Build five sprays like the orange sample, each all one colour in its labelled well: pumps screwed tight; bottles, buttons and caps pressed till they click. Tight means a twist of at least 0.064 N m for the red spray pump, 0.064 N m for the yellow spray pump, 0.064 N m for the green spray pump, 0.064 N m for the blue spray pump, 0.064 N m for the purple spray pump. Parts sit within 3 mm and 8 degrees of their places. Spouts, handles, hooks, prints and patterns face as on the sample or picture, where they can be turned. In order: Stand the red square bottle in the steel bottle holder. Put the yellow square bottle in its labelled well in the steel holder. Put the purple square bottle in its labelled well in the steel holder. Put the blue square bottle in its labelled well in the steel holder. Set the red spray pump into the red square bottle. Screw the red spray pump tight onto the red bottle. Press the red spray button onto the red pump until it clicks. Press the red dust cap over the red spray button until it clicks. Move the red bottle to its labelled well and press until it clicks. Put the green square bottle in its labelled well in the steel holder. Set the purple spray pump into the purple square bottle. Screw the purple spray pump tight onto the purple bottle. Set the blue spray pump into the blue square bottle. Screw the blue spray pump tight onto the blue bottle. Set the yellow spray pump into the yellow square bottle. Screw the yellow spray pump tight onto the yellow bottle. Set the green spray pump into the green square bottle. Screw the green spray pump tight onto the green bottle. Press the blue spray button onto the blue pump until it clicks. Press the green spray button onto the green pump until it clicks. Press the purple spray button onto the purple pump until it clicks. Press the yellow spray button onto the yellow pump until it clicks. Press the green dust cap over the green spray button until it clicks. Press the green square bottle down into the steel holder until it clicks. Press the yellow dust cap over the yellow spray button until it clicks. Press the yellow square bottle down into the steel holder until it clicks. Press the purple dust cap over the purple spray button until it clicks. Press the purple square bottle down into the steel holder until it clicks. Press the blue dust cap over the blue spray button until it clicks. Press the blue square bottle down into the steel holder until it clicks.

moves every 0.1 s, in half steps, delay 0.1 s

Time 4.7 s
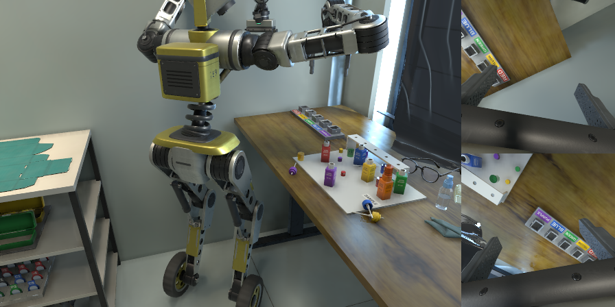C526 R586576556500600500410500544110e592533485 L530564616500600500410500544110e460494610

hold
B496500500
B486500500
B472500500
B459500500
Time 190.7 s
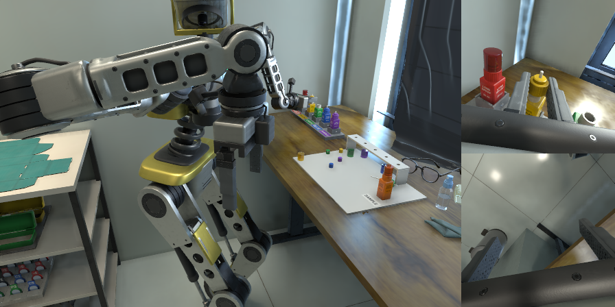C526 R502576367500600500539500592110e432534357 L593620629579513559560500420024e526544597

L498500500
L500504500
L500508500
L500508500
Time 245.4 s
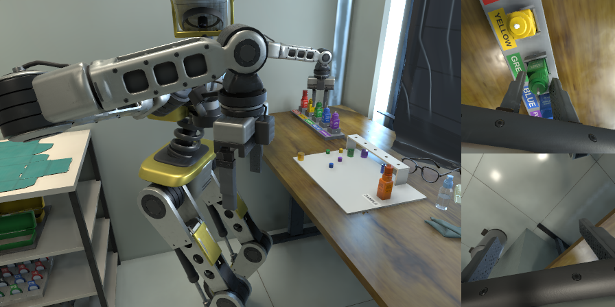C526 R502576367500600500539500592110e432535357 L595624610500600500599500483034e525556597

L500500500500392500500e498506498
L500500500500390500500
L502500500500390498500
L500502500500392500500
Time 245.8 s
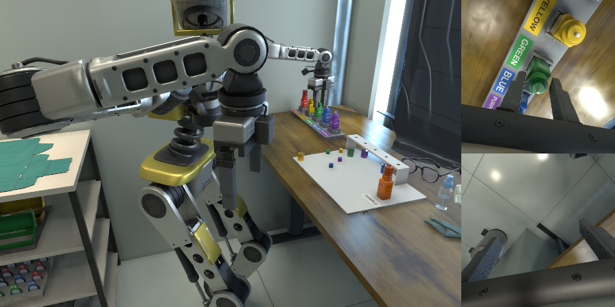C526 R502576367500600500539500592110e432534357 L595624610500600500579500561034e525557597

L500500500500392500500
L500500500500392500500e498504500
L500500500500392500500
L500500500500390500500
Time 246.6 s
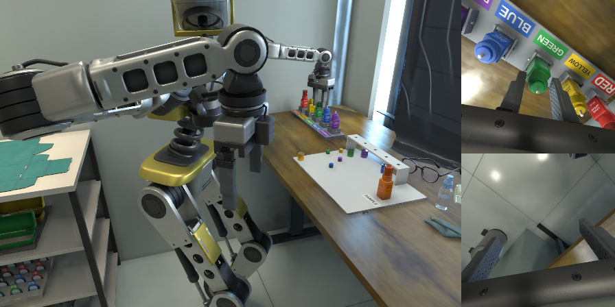C526 R502576367500600500539500592110e432534357 L595623610501600500435500576034e524557597

L500500500500404500500
L500500500500432500500
L500500500500462500500
L500500500500484500500
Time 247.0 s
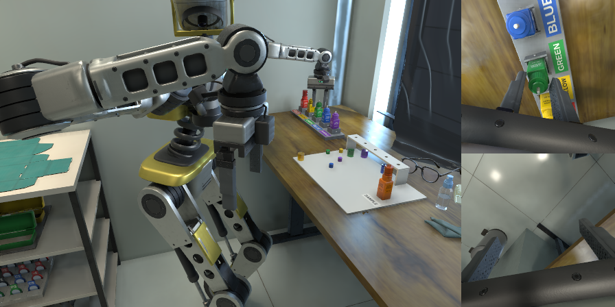C526 R502576367500600500539500592110e432534357 L595623610500600500403500525034e525557597

hold
hold
L500500500500502500486
Le500506500
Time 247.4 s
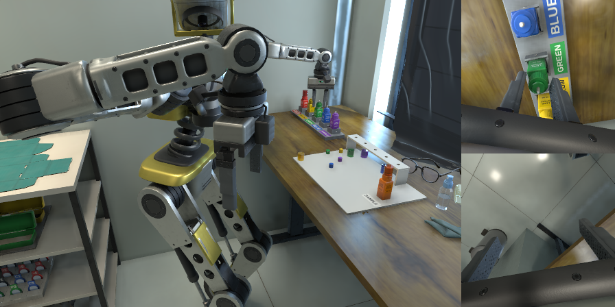C526 R502576367500600500539500592110e432534357 L595623610500600500402500521032e525556597

hold
hold
L500500500500516500500
L500502500500556500500
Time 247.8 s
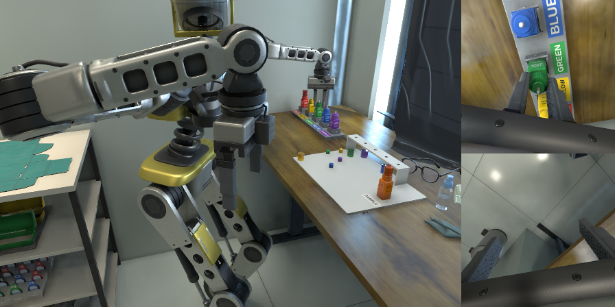C526 R502575367500600500539500592110e432535357 L595623610500600500403500523024e525557597

L500502498500590500500
L500502500500602500500e500502500
L500502500500604500500
L500502500500604500500
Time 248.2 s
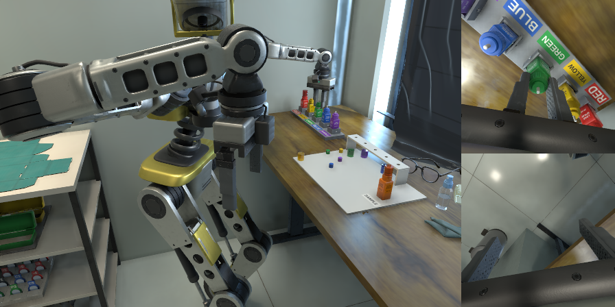C526 R502576367500600500539500592110e432535357 L595623610500600500436500577024e525557597

L500502500500604500500e500502500
L500502500500606500500
L500502500500606500500
L500502500500604500500
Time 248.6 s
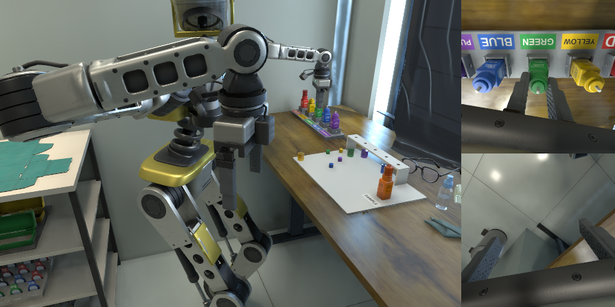C526 R502576367500600500539500592110e432535357 L595624610501600500510500599024e524557597

L500502500500604500500e504500500
L500502500500604500500
L500502500500606500500
L500502500502606500500e502502500
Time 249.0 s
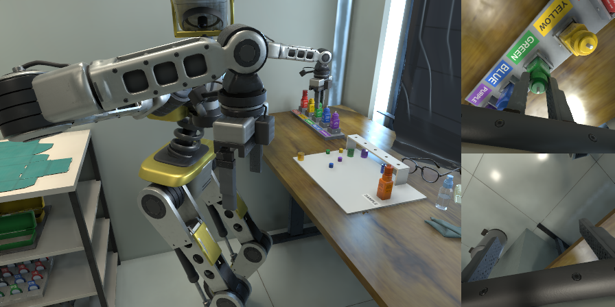C526 R502576367500600500539500592110e432535357 L595624610500600500577500564024e525556597

L500502500502604500500
L500502502500604500500
L500502502500606500500e502500500
L500502502500606500500
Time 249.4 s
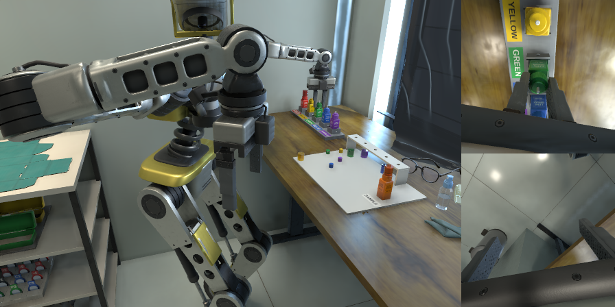C526 R502576367500600500539500592110e432535357 L595624610500600500599500490024e525556597

L500502500500604500500
L500502500500604500500e498502500
L502502500500588498500
L502502500500548498500
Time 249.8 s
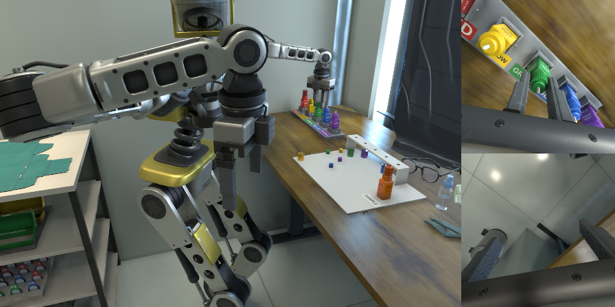C526 R502576367500600500539500592110e432535357 L595624610500600500564500423024e525556597

hold
L502502500500502500500
hold
hold
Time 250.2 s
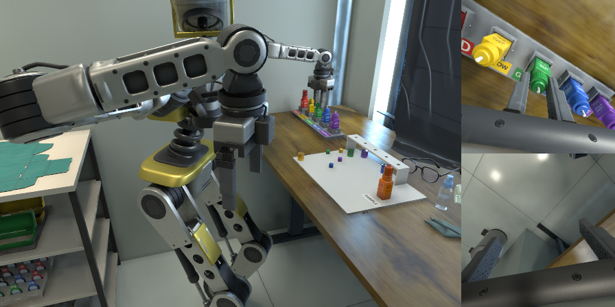C526 R502576367500600500539500592110e432535357 L595624610500600500553500415024e525556597

L500502500500500498510
hold
hold
L502500500500498500500
L502500500500492500500
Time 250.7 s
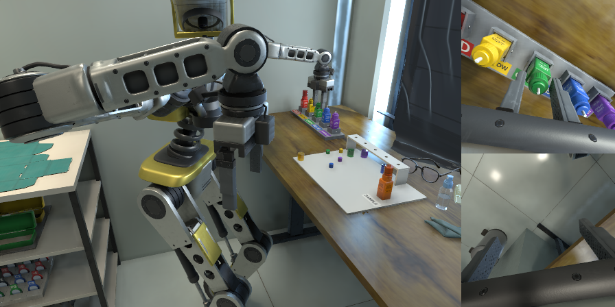C526 R502576367500600500539500592110e432535357 L595624610500600500553500415034e524556598

L500500500500480500500
L500500500500458500500
L500500500500424500500
L500500500500400500500e502502500
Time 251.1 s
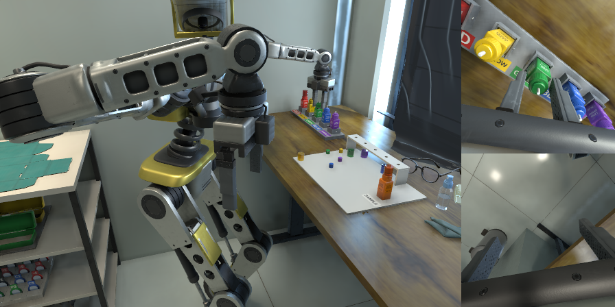C526 R502576367500600500539500592110e432535357 L595624610500600500567500425034e525556598

L500500500500394500500
L500500500500392500500e502504500
Re498492502 L500500500500390500500
L500500500500390500500e500502500
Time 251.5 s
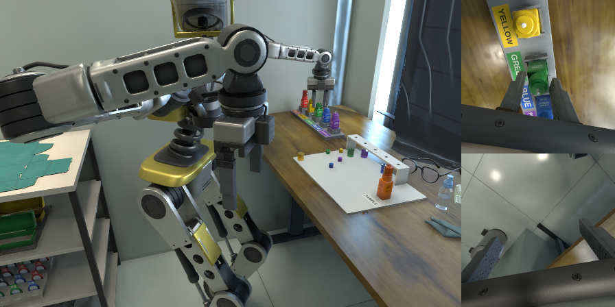C526 R502576367500600500539500592110e432535357 L595624610500600500600500493034e525556598

L500500500500392500500
L500500500500392500500
L500498500500392500500e498506498
Re498496500 L500500500500392500500
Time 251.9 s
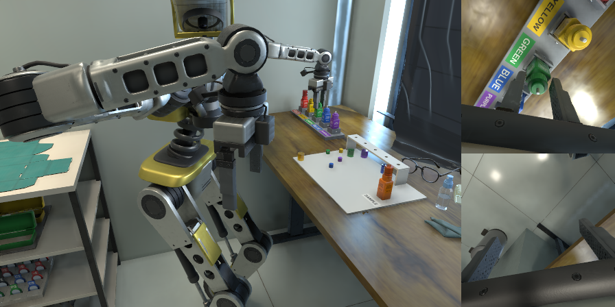C526 R502576367500600500539500592110e432535357 L595624610500600500573500568034e525556598

L500500500498390500500
L498500500500390500500
L500498498500392500500
L500500500500392500500
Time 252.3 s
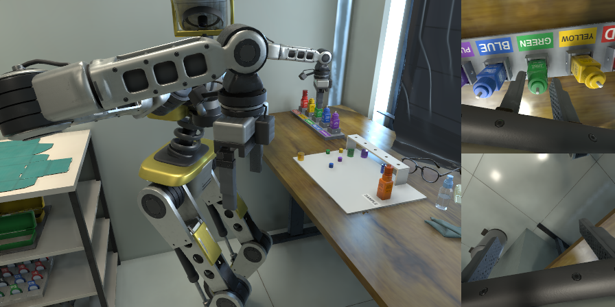C526 R502576367500600500539500592110e432535357 L595624610500600500500500600034e524557597

L500500500500392500500
L500500500500392500500e502504500
L500500500498390500500
L500500500498402500500
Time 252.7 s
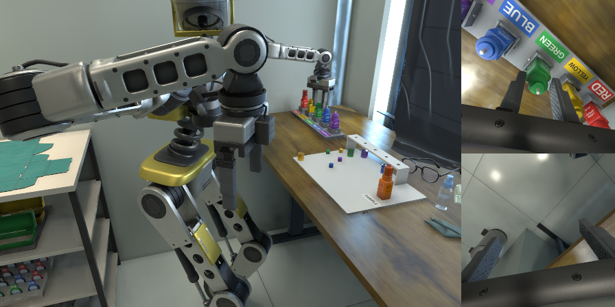C526 R502576367500600500539500592110e432535357 L595624610500600501428500569034e525557597

L500500500500432500500
L500500500502464500500
L500500500500486500500
hold
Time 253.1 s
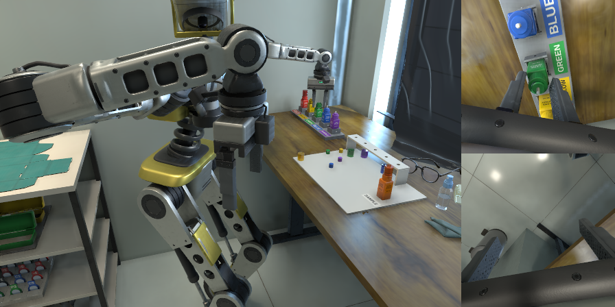C526 R502576367500600500539500592110e432535357 L595624610500600500403500523034e525557597

hold
L500500500500500500486
hold
hold
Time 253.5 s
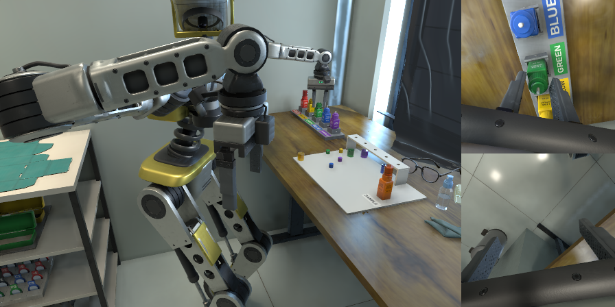C526 R502576367500600500539500592110e432535357 L595624610500600500402500521029e525557597

hold
L500500500500516500500
L500502500500556500500e498508498
L500502500500590498500
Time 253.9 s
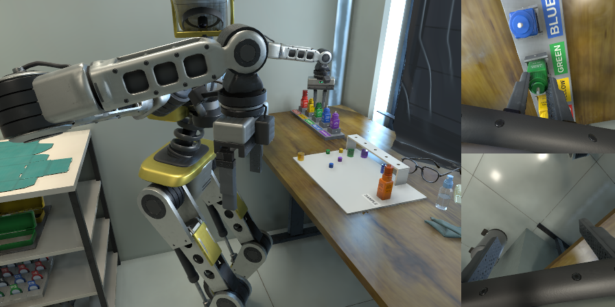C526 R502576367500600500539500592110e432535357 L595624610500600500403500525024e525557597

L500502500500602498500
L500502500502606500500
L502502500502606500500
L502502500500604500500e502502500
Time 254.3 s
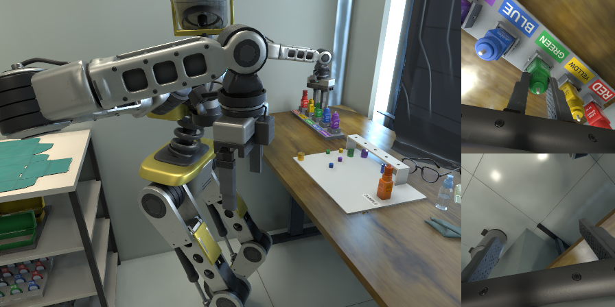C526 R502576367500600500539500592110e432534357 L595624610500600500444500583024e524557597

L500502500500604500500
L500502500500606500500
L500502500500606500500
L500502500500604500500e502502500
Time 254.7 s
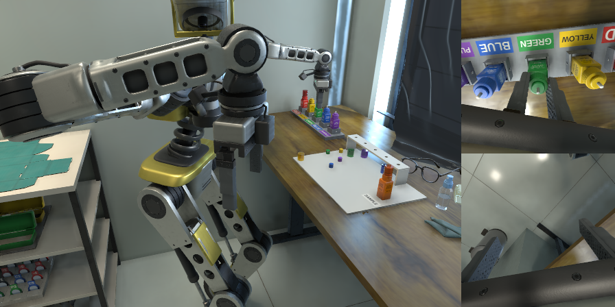C526 R502575367500600500539500592110e432535357 L595624610500600500520500598024e525557597

L500502500500604500500
L500502500500604500500
L500502500500604500500e502500500
L500502500500606500500
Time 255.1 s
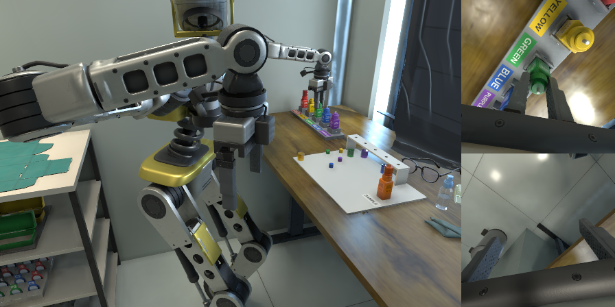C526 R502576367500600500539500592110e432535357 L595624610500600500583500556024e525556597

L500502500500606500500
L500502500500604500500e502502500
L500502500500604500500
L500502500500606500500
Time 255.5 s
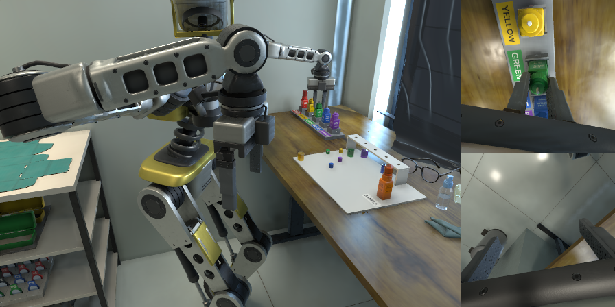C526 R502576367500600500539500592110e432535357 L595624610500600500598500480024e525556597

L500502500500606500500e500502500
L502502500500590500500
L502502500500550500500
L500502500
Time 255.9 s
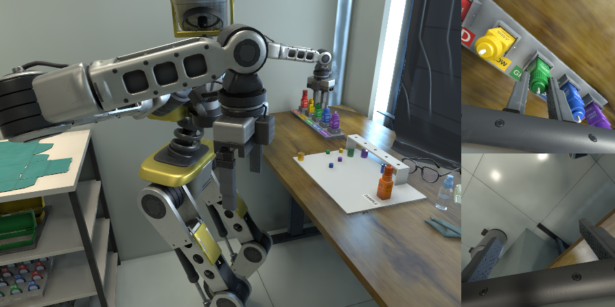C526 R502576367500600500539500592110e432535357 L595624610500600500559500420025e525556597

hold
hold
L500502500500500500513
hold
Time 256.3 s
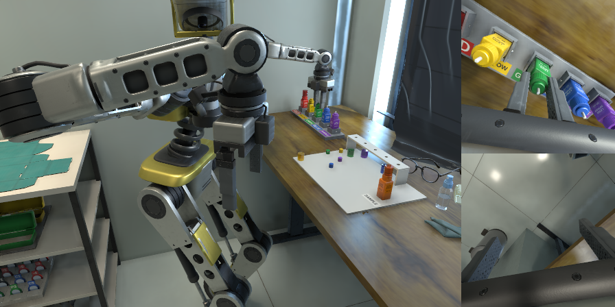C526 R502576367500600500539500592110e432535357 L595625610500600500554500416024e525556597

hold
hold
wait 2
L500472500
L500448494500498500493
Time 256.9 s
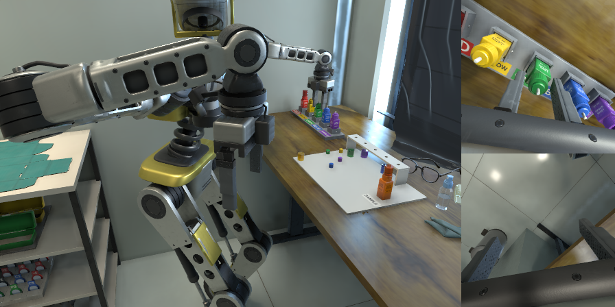C526 R502576367500600500539500592110e432535357 L595624610500600500554500416037e525556597

L495448460500490500500
L488464424500480500500e480512503
L485482395500470500500e484514501
L484500381498466500500e496508500
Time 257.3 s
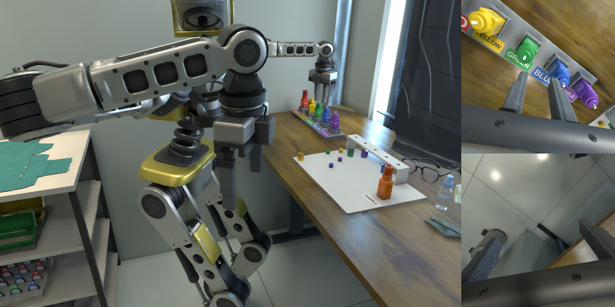C526 R502576367500600500539500592110e432535357 L593614598501600501563500422030e521557598

L484510375498466502500e502498500
L482514375500464502500e514492498
L484514375500464500500e528488495
L484514373498464500500
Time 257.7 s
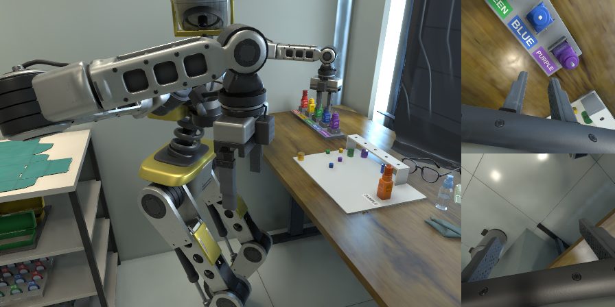C526 R502576367500600500539500592110e432535357 L590616572500600501581500441030e522558598

L484514373498464500500
L482516373498464502500
L482518375498466502500
L484520375498466500500
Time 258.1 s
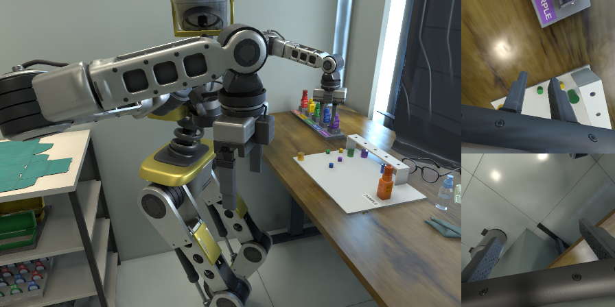C526 R502576367500600500539500592110e432535357 L587619544500600501593500464030e534552595

L484524375498464500500e596474443
L484526377498464500500e596484429
L486526385498468500500
L487524400498472500500
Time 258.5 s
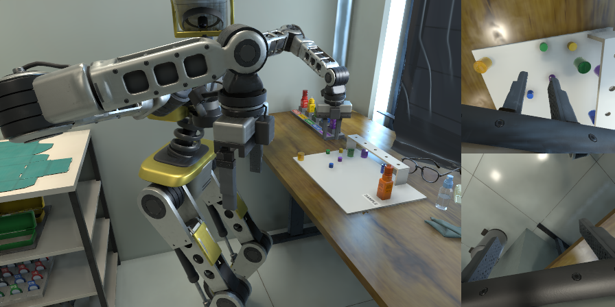C526 R502576367500600500539500592110e432535357 L583624518501600501599500489030e554546583

L490520424498478500500
L492514446498484500500
L497508472
hold
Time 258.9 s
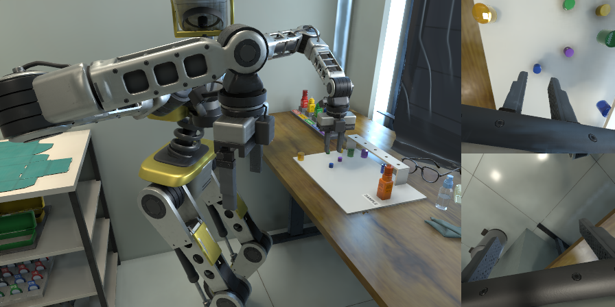C526 R502576367500600500539500592110e432535357 L581628503501600500600499504030e567546569

hold
L500500500
L500502500
L500518502
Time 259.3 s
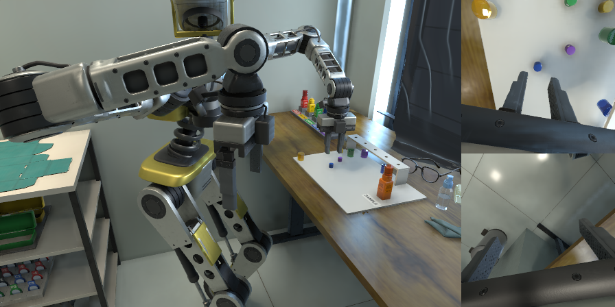C526 R502576367500600500539500592110e432535357 L581628503501600500600499504030e567546568

L500538502
L498548502
L498548502
L500544500e511510482
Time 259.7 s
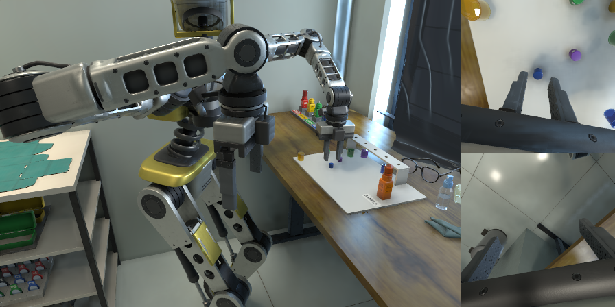C526 R502576367500600500539500592110e432535357 L581636503500600500600500504030e568549567

L500538500e508508486
L502522500500500500500
hold
hold
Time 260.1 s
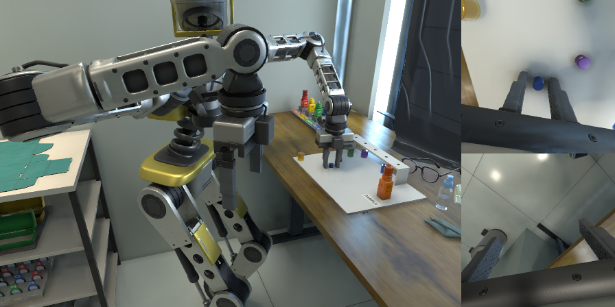C526 R502575367500600500539500592110e432535357 L581642503500600500600500504030e570551564

L500506500500500500470
hold
hold
hold
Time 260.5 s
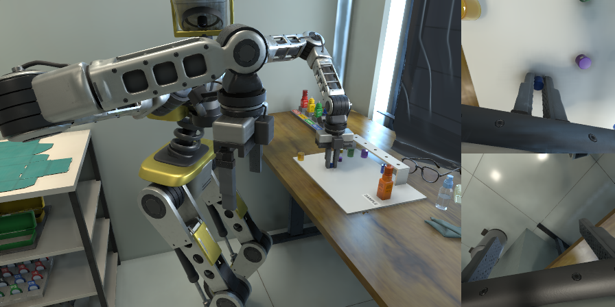C526 R502576367500600500539500592110e432535357 L581642503500600500600500504013e570551564

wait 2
L502482504500498500500
L504458512500492500500
L509442536500470500500
L514442566500446500500
